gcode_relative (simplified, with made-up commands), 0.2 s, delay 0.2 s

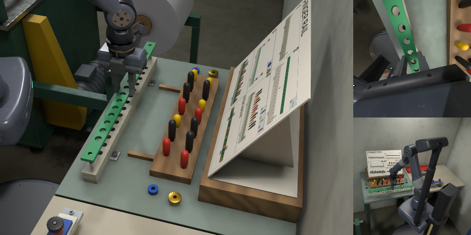R 417 28 89, 1 0 -100, 92 -40 1, 30. Base. Camera 389 -804 745, 15 72 -67, 99 -16 4

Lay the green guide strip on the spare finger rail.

G91 G1 X-0.8 Y-0.1 Z-2.9 A0.0 B0.0 C0.0 S18.2
